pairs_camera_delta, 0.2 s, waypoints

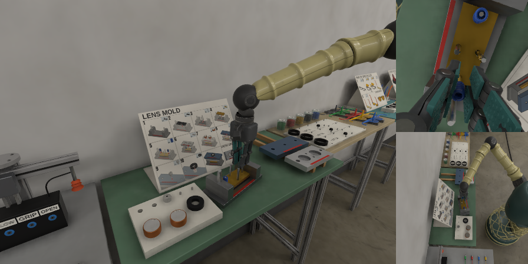R 160 102 725, 1 92 39, -69 -27 67, 17. Camera 475, -2 -92 -38

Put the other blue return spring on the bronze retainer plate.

position x=+0 y=+5 z=+2 rotation rx=+0.0 ry=+0.1 rz=+0.0 grip=-9
